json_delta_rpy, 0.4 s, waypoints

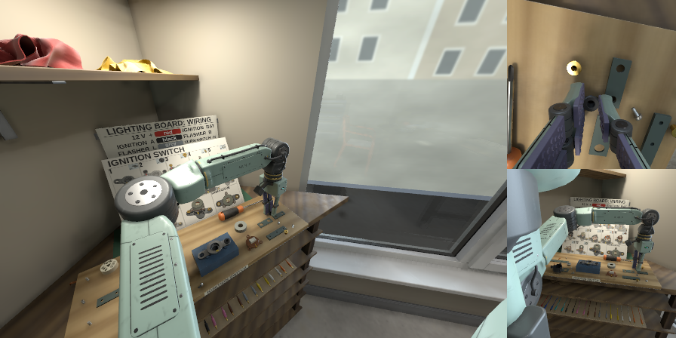R 641 -346 42, 0 0 -100, -96 -28 0, 14. Base. Camera 236 -44 484, 77 -43 -47, -48 -87 0

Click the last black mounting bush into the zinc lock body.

{"arm": {"position": {"x": -2.5, "y": 8.2, "z": 25.8}, "rotation": {"roll": 0.0, "pitch": 0.0, "yaw": 0.2}, "grip": 0.07}, "base": {"forward": -0.1, "left": 0.1, "turn_left": 0.0}}
